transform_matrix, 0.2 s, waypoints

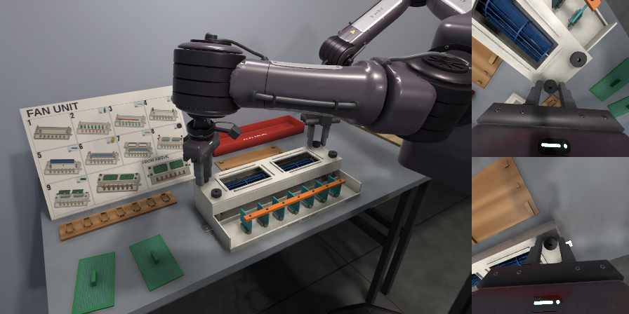R 439 -77 98, 0 0 -100, -50 -87 0, 34. L 508 313 98, 0 0 -100, -46 89 0, 34. Base. Camera -76 700 569, 66 -56 -51, -65 -76 1
right matrix: 0.868 -0.497 0.001 0.439 -0.497 -0.868 0.000 -0.077 0.001 -0.001 -1.000 0.098; gripper: 0.034
left matrix: -0.889 -0.458 0.003 0.508 -0.458 0.889 -0.002 0.313 -0.002 -0.003 -1.000 0.098; gripper: 0.034
base: 0.000 0.000 0.000

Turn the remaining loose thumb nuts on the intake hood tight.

right matrix: 0.869 -0.496 0.001 0.439 -0.496 -0.869 -0.001 -0.077 0.001 0.001 -1.000 0.099; gripper: 0.000
left matrix: -0.892 -0.453 0.002 0.508 -0.453 0.892 -0.003 0.312 -0.001 -0.003 -1.000 0.098; gripper: 0.000
